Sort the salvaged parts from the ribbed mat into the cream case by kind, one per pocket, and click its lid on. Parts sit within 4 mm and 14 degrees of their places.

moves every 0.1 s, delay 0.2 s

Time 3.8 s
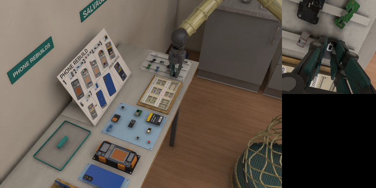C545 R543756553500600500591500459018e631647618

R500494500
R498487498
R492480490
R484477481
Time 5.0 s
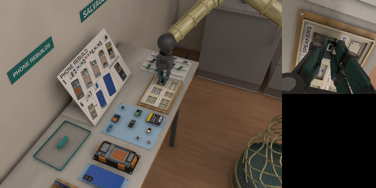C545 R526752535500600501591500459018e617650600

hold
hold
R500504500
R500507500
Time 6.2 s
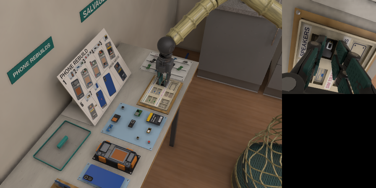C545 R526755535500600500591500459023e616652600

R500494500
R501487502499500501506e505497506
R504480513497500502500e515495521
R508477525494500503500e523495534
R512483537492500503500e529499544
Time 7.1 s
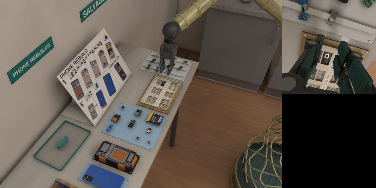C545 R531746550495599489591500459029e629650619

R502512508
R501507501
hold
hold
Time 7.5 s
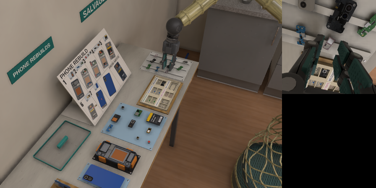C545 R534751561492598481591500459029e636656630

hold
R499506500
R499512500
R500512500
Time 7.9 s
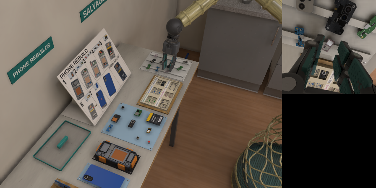C545 R534751561492598481591500459029e636656630

R500508500
R500504499
hold
hold
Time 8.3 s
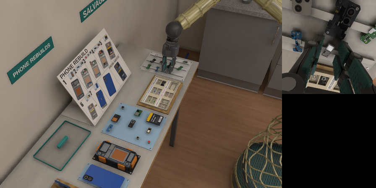C545 R534756562492598481591500459029e635657630

R500500500500500500482
hold
hold
hold
hold
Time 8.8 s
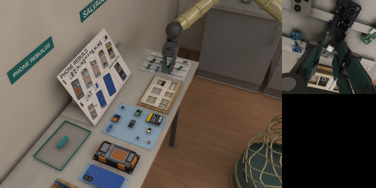C545 R534756561492598481591500459015e635657630

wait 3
R501495499
R500489496
R499482486501500500500e497492492
R498479474503500499500e490488482
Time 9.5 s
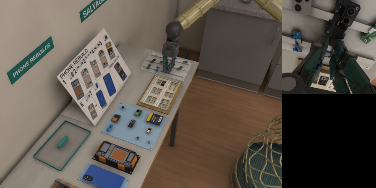C545 R534755561492598481591500459015e635657630

R496483462505500498500e483484470
R495489455506500497500e478484462
R495494452506500497500e476487458
R496497452505500498500e477489457
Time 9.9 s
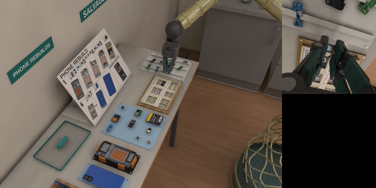C545 R532747546494599488591500459015e628650618

R496500452505500498500e477493456
R496503453505500498500e477496456
R496510458505500498500e479501459
R497514466504500498500e482504465
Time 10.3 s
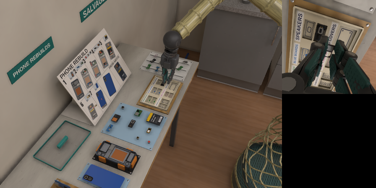C545 R530746527498600495591500459015e621647603

R498514480e488506479
R499511492e494505493
R500506499e497504499
R500502500500500500500e499501500
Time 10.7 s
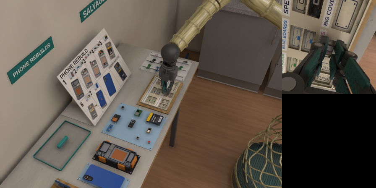C545 R529752515500600500591500459015e612649588

hold
hold
R501503500
R501506500
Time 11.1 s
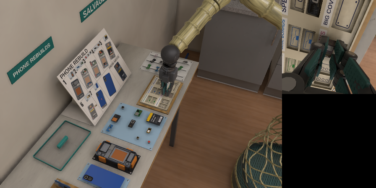C545 R529753514500600500591500459015e612649588

R500505500
R500502500500500500510
R500500500500500500505
R500500500
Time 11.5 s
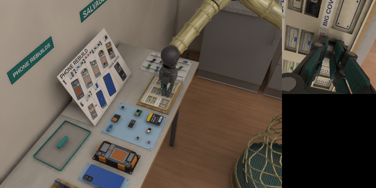C545 R529755515500600500591500459015e612650588

hold
hold
hold
R500494501
R499487504500500500507
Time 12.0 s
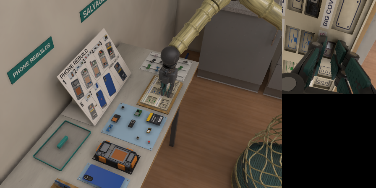C545 R529755515500600500591500459020e612650588

R497482515501499500500
R495481528502499500500e509496515
R492484539502498499500e509499520
R490490545503497499500e508501520
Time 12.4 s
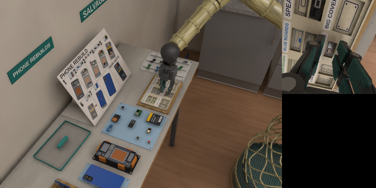C545 R528750518500600500591500460027e613648589

R490495547503497499500e507503519
R490498548503497499500e507505518
R490500548503497499500e506505516
R491502547504498499500e504506515
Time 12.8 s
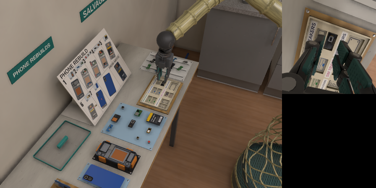C545 R524745539502600504593500464027e618649600

R491506543503498499500
R492509538503498499500
R495512524
R498511510
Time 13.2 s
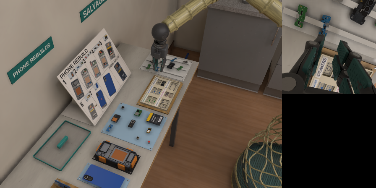C545 R520746558503600508594500467027e620651606

R499506503
hold
hold
hold
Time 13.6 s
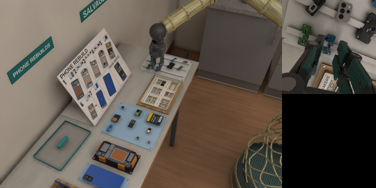C545 R519751565503599510595500468027e619653607

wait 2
R500506499
R500512499500499500500
R500512499e498508502
R501508499
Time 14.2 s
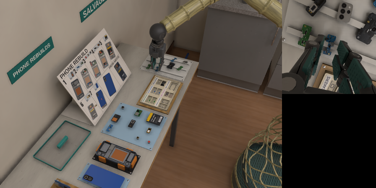C545 R519753564503599510595500468027e619654607

R501504500
R500502500
hold
hold
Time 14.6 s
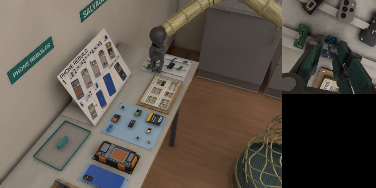C545 R519756564503599510595500468027e618656608

R500500499500500500487
hold
hold
R500500500
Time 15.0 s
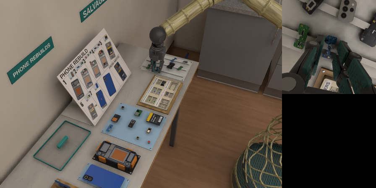C545 R519756564503599510595500468018e618656607

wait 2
R500493499
R500485495
R498479480499501501500
R495479465498503501500e494493484
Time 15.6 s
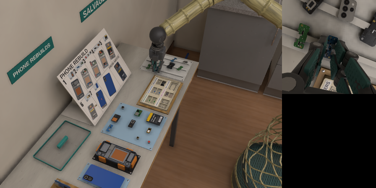C545 R519755564503599510595500468018e618656607

R493484453497503501500e489497478
R492491449497503501500e487499474
R492497447496503501500e486501472
R493501447496503501500e486504472
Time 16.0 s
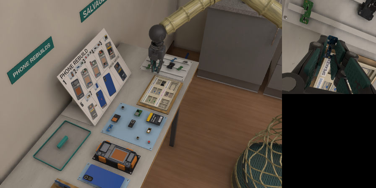C545 R516746548502600507594500465018e615652597

R493508451497503502500e486507474
R493513457497503502500e487509477
R496515473e491509486
R499514489
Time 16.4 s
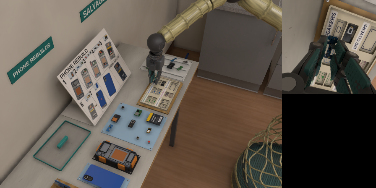C545 R513748525501600502592500460018e608655585

R500508498
R500503500499500500500
hold
hold
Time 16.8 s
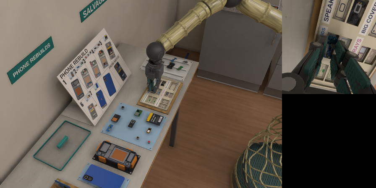C545 R512753520500600500591500459018e607657584

R501503500
R501506500
R500505500
R500502500500500500510
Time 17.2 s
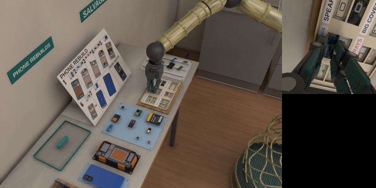C545 R512753520500600500591500459018e607658584

R500500500500500500506
hold
hold
hold
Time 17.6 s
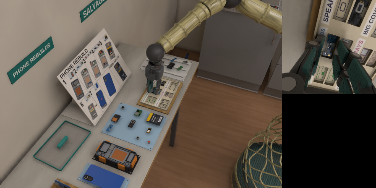C545 R512755520500600500591500459024e606658584

hold
R500494500
R500487503500500500503
R499481515501500500500
R497481529502500500500
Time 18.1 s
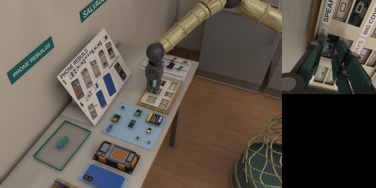C545 R512754520500600500591500459024e607658584

R496485540502501499500e509497519
R495490546502501499500e508501521
R495495548503500499500e507502519
R495497547503500498500e507502517
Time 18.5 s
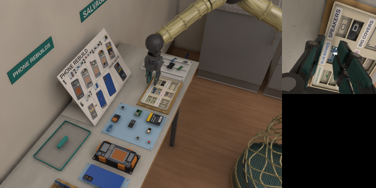C545 R511746535501600502591500459027e611655592

R495500548503500498500e505504516
R495503548503500499500e504505515
R495506544503500499500e503508514
R495508538503500499500
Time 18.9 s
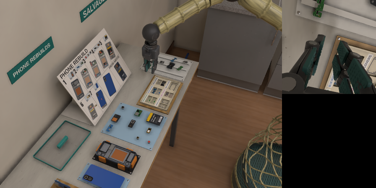C545 R508746556503600506591500459027e613656599

R497511524
R499512511
hold
hold
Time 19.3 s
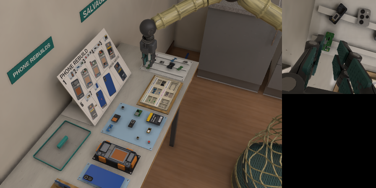C545 R507750570505599509591500459027e614660603

R500499499
hold
R500501500
R500506500
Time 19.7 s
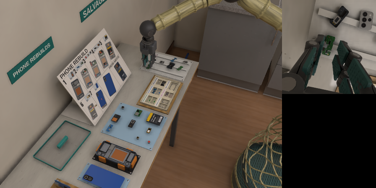C545 R507751571504599509591500459027e614660603

R500511499
R500512499
R500509500
R500504500
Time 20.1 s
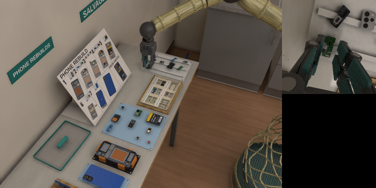C545 R507754570504599509591500459027e613661602

R500501500
R500500500500500500487
hold
hold
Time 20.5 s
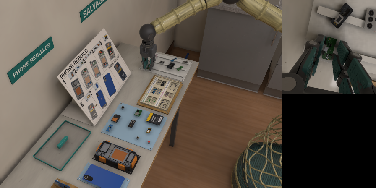C545 R507756571504599509591500459027e613662602

hold
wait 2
R501494498
R501487494
R500481480e499493492
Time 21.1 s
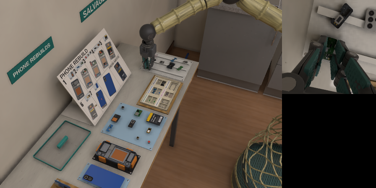C545 R507756571504599509591500459018e613661602

R499480466e496493485
R499485456499500501500
R499490450497500501500
R499494449497500501500e492497478
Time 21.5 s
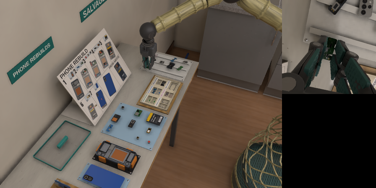C545 R506748560504600509591500459018e611658596

R499497448497500501500e491500478
R499499448497500501500e491502477
R499500449497500501500e491502475
R499502449497500501500e491502474
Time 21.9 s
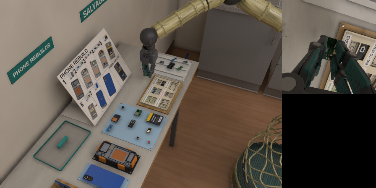C545 R506746537502600505591500459018e607657586

R500504450498500502500e491503474
R500508452498500502500e491506475
R499512458498500501500
R499514474
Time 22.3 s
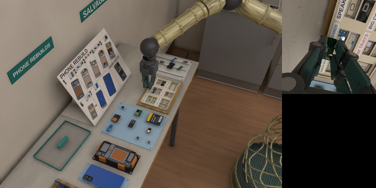C545 R505747517501600502591500459018e604658577

R500513489
R501507498
hold
R500499500
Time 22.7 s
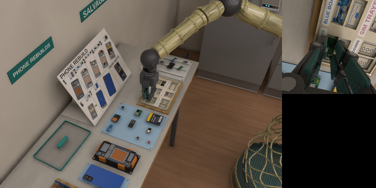C545 R505753505500600500591500459018e601662569

hold
R500500500
R500503500
R500506500
